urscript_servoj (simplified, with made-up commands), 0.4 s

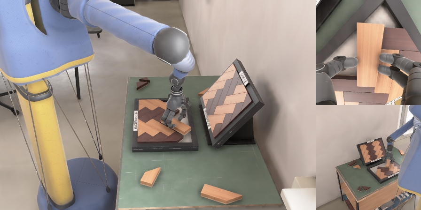R joints 85 85 -124 124 -56 -22 -68, 402 -534 84, 0 0 -100, -98 -18 -1, 45, tips 0 -35 159, 15 33 160, -15 33 160. Torso joints 847. Base. Camera -470 -1571 1094, 49 67 -55, 81 -59 0
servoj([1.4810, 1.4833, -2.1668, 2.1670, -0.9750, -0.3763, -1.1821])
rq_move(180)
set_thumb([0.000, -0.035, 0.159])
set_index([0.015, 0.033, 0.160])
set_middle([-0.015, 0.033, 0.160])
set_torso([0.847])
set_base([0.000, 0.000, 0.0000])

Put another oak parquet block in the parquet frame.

servoj([1.4653, 1.4742, -2.1717, 2.1608, -0.9537, -0.3839, -1.1832])
rq_move(204)
set_thumb([0.000, -0.024, 0.154])
set_index([0.015, 0.024, 0.156])
set_middle([-0.015, 0.024, 0.156])
set_base([0.000, 0.000, 0.0001])
